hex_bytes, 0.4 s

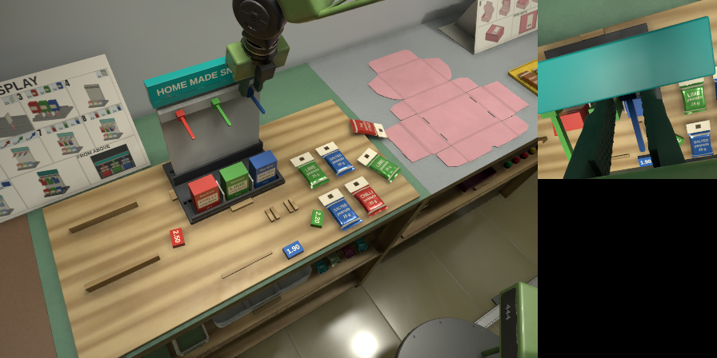R -17 530 603, -13 97 23, 87 0 49, 25. Base. Camera 806, 4 82 57, 100 -5 0

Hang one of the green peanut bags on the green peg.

5127D966480B6C572AC2A800800800
